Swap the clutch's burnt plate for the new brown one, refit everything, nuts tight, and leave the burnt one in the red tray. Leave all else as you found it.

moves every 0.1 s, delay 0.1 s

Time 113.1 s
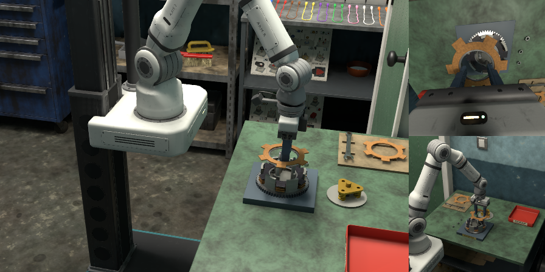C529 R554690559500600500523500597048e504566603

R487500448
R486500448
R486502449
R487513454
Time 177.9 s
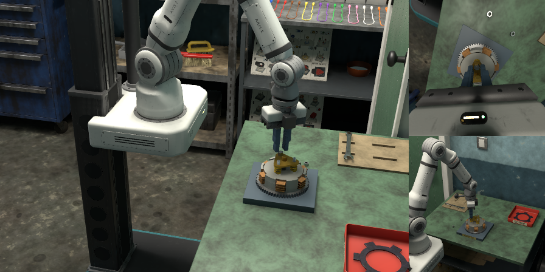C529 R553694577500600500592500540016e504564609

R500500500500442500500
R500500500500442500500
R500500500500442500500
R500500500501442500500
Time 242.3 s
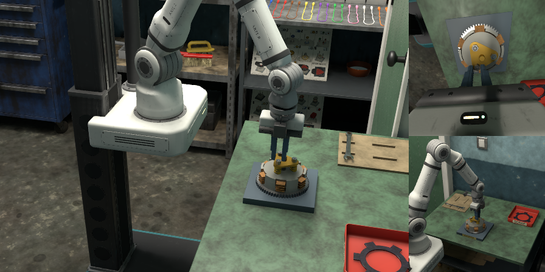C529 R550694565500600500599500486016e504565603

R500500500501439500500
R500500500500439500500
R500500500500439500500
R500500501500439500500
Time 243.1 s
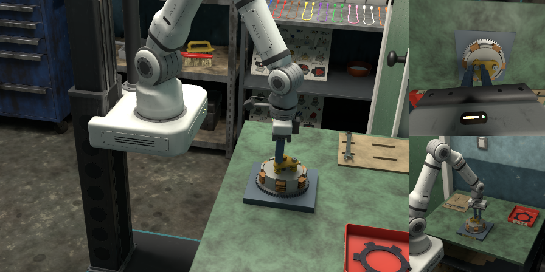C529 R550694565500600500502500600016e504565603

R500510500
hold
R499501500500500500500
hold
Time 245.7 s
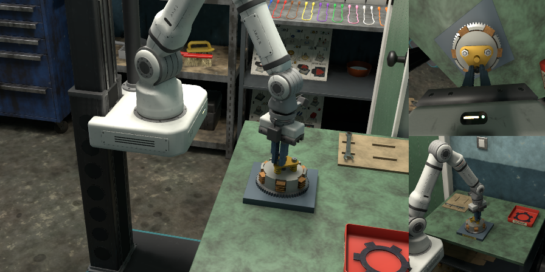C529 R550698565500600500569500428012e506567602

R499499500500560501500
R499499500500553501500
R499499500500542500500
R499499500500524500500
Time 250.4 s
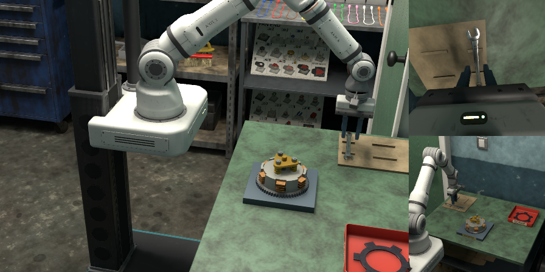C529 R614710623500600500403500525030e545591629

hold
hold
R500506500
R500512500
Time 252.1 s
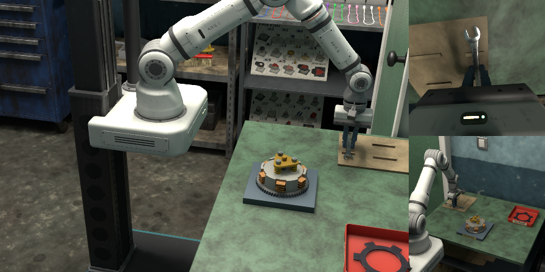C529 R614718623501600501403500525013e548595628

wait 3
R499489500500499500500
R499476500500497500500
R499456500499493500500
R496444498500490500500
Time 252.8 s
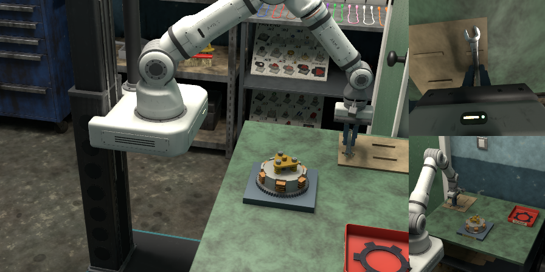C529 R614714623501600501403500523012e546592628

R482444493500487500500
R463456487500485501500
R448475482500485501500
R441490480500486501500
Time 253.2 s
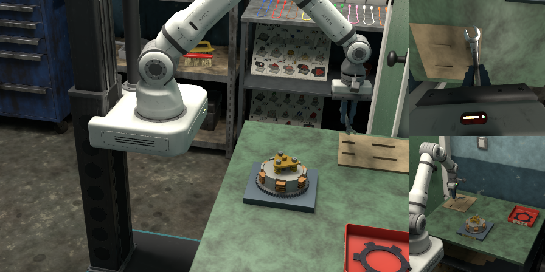C529 R606694620501600500400501506012e533579628

R438499478500487500500
R437499478500488500500
R436499478500488500500
R437499478500488501500
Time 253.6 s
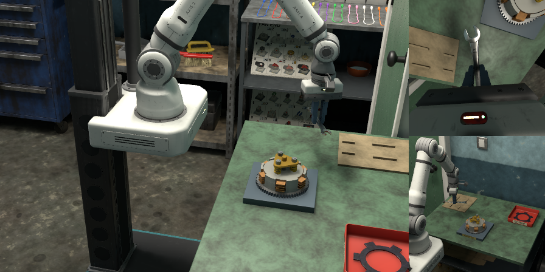C529 R582691612501600500401501487012e517567625

R437500478500488501500
R438500478500488501500
R442503480499488500500
R450508483499490500500
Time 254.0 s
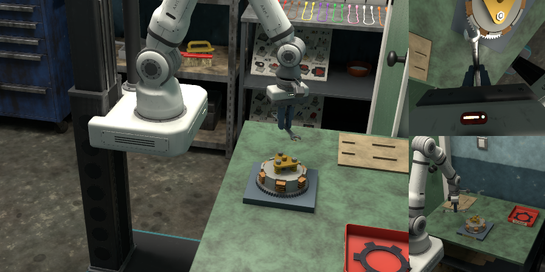C529 R556692603501600501405501470012e502560622

R469515489500494501500
R488519495
R499514499
hold
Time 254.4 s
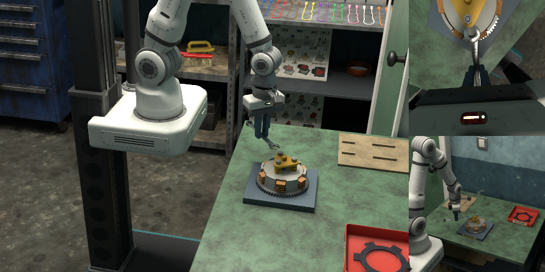C529 R542697598500600501408500461012e499559619

hold
hold
R501500500
R501500500
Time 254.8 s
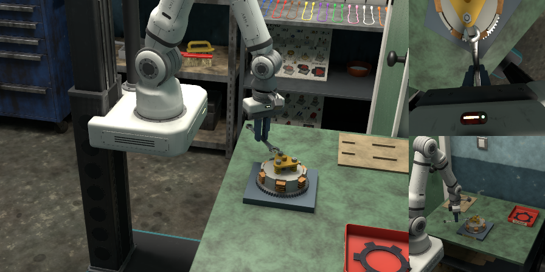C529 R542698598500600500408500461012e500560618

R501500500
hold
hold
hold
R501499497
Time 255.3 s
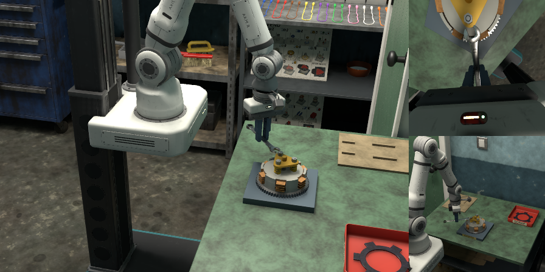C529 R542698598500600500408500461012e500560618

R502499494
R502500495
R504500498499501500500
R510500502499510500500
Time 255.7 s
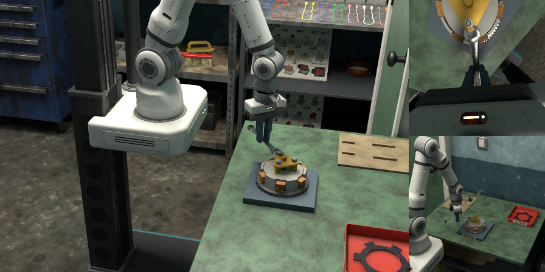C529 R543698597500600500408500462012e501560618

R516499504500520500500
R519500504500523499500
R517500503500521499500
R513500499500515499500
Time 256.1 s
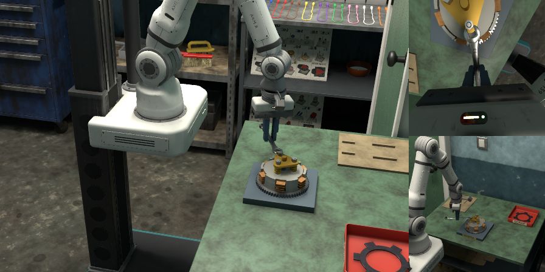C529 R549698598500600500401500487012e503561618

R508500496500508499500
R504499495500503499500
R502499494
R502500495
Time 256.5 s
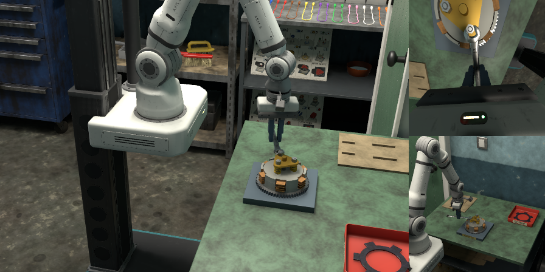C529 R552698597501600500400501499012e505562617

hold
hold
R500499500
R501499500500500500500
R504499500500505500500
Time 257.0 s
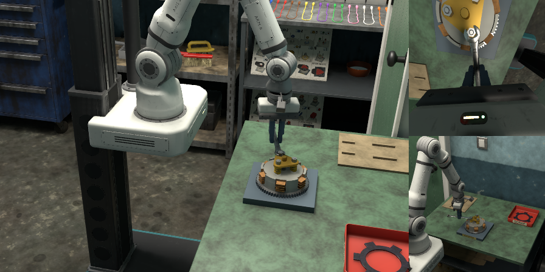C529 R552698596500600500400500499012e506563617

R508500500500512500500
R514500499500520500500
R518500497500527500500
R520500495500530500500
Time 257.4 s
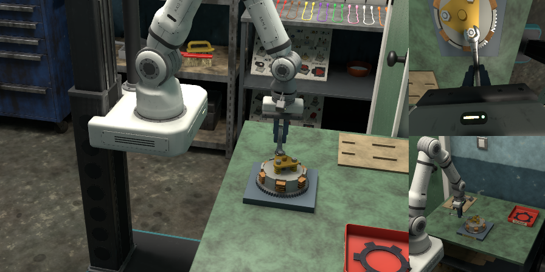C529 R556698596500600500402500520012e507563617

R520500493500530500500
R519500491500530500500
R518500489500530500500
R516500487499530499500
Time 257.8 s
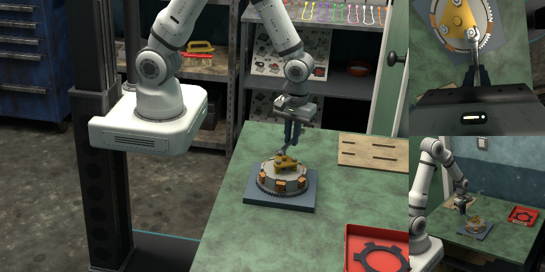C529 R564698593500600500419499559012e512566615

R515500485499530499500
R513500483500531499500
R512500482500531500500
R509501483500528500500
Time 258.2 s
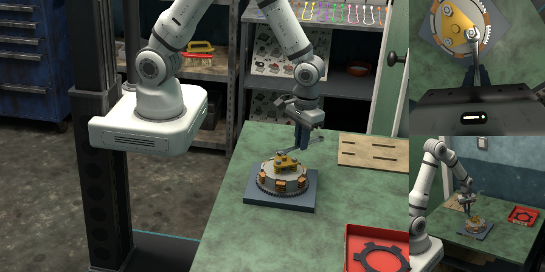C529 R570698586500600501452500588012e515569612

R506501484499524500500
R504500486499520499500
R503500488500517499500
R502500490500514500500
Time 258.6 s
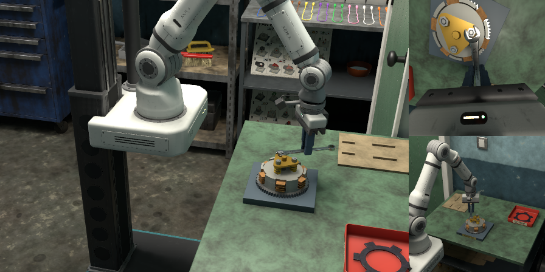C529 R572698580500600500484500599012e517571609

R501501492500511500500
R501500495500507500500
hold
hold
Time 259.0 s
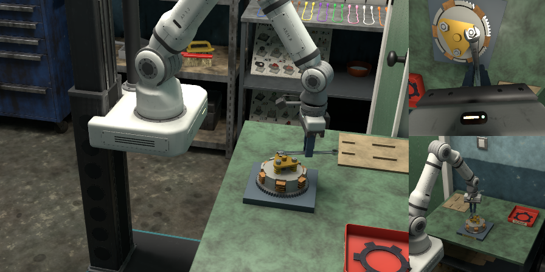C529 R572698578500600500497500600012e518571607

R500500497500503500500
R500500495500506500500
R500501495500506500500
hold
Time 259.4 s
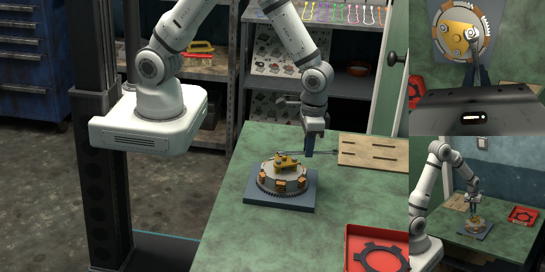C529 R572698578500600501501499600013e518571607

hold
R500501499498497499500
R501501502498493499500
R503501503499494500500
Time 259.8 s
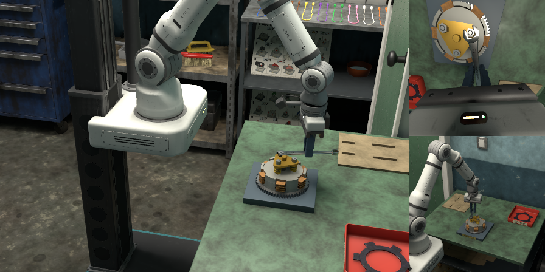C529 R572698578500600500499500600013e518571607

R506500503
R508499503
R510498504
R509494503
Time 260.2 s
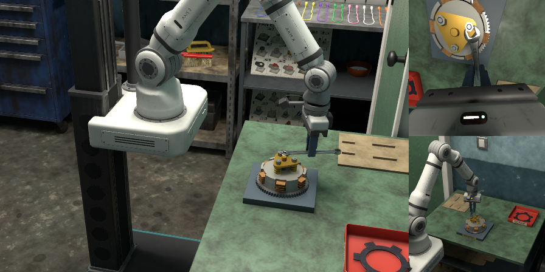C529 R575698579500600500496500600012e519572608

R507490503
R503491501
hold
R500499500
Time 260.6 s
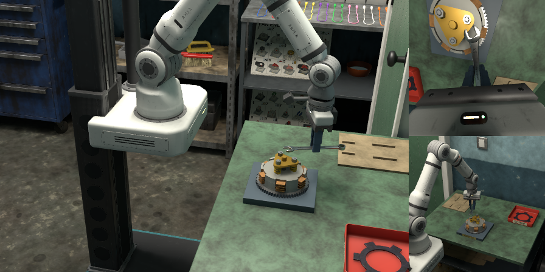C529 R577695580500600500495500600012e519572609

hold
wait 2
R499500500
R498499500
hold
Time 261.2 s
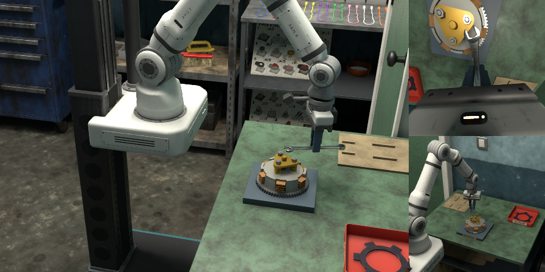C529 R577695580500600500495500600012e519571609

hold
hold
R500496501500491500500
R500492502500480500500
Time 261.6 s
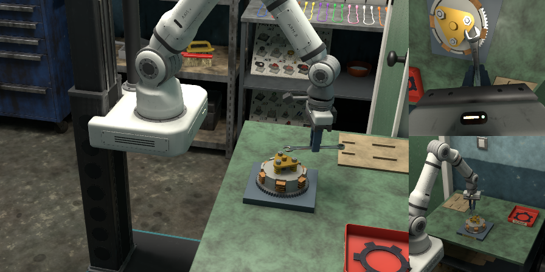C529 R577695580500600500494500600012e518571609

R500490508500466500500
R500492513500457500500
R500500517500457500500
R499510517501464500500
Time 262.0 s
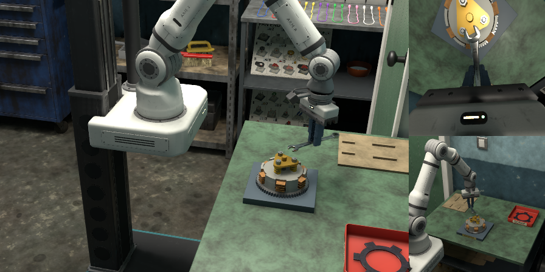C529 R577692584500600500447500585012e517570611

R499516511501479500500
R500516504500492500500
R500510500
hold
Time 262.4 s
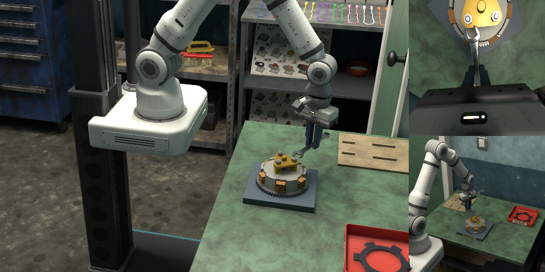C529 R577698587500600500427500568012e519571612

hold
hold
R497499498
R495499495
R496499495
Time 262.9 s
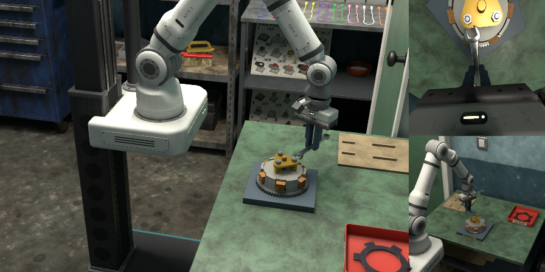C529 R577698587500600500427500569012e520571612

R501500496500502500500
R507500492500511500500
R510500487500520500500
R511500485500524499500
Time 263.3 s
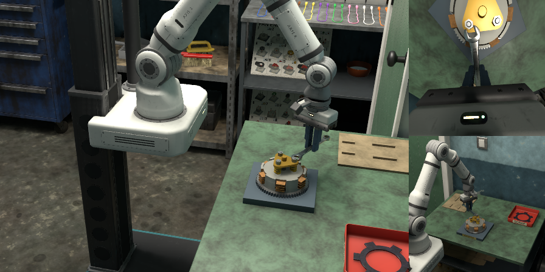C529 R577698585500600500431500573012e520572610

R509500486500521499500
R504499489500515500500
R500499492499508500500
R496499494499503500500
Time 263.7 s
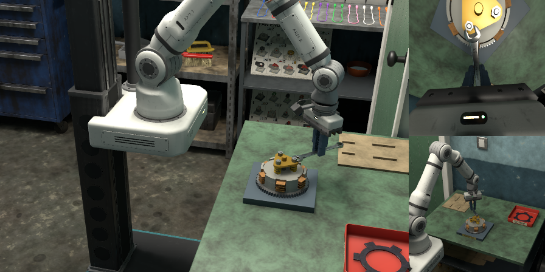C529 R580698579500600501455499590012e522574608

R494499495
hold
R499500499
hold
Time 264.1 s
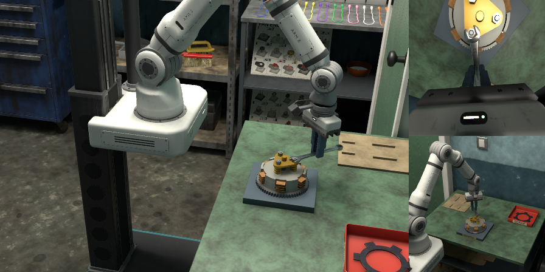C529 R578698577500600500458500591012e521574607

hold
R501499496500507500500
R503499492500514500500
R504500486500523500500
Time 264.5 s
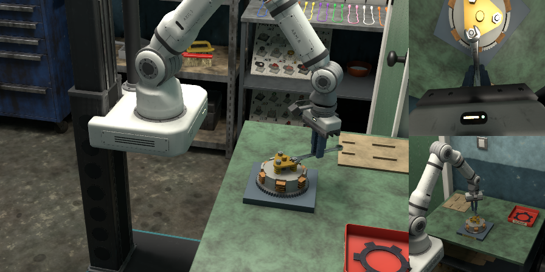C529 R579698577500600500461500592012e521574606

R504500481500529500500
R503500479500532500500
R501500478500532500500
R498500478499532500500
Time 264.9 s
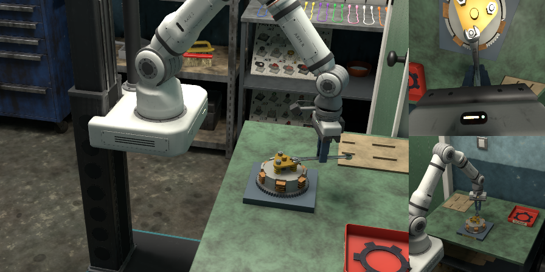C529 R581698570500600500497500600012e522576603

R495500478499532500500
R493500479499532500500
R490500480499532500500
R488500481499532500500
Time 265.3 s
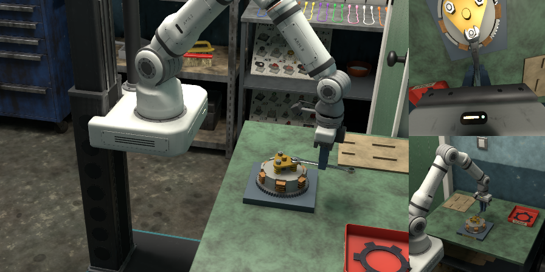C529 R579698561500600501542500591012e522578598

R486500482499532500500
R484500484500532500500
R482500486500532500500
R481500488500532501500
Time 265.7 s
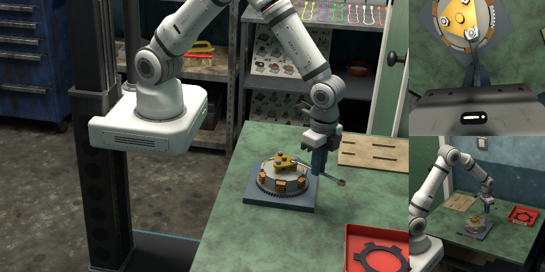C529 R574698554501600500578499563012e519578595

R480500490499531501500
R480500493499530501500
R481500495500528501500
R483500497500523501500
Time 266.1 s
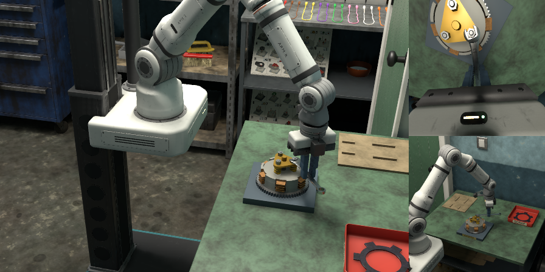C529 R567698550501600500597499523012e515576593

R486499498500518501500
R489499499500514500500
R490499500500512500500
R490499500500509501500
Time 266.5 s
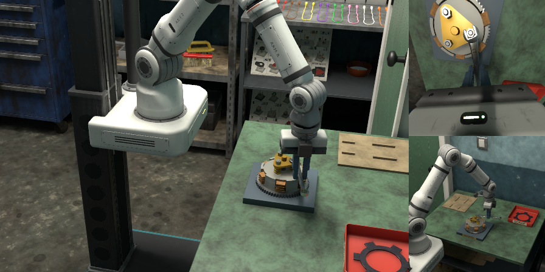C529 R562698549501600501600499496013e513574593

hold
R490499499500503503500
hold
hold
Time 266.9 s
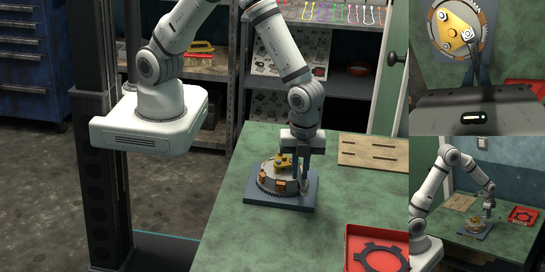C529 R562698549502600500600498490014e512574593

R495499499500495502500
R499499499500489502500
R501499497500491502500
R502499494
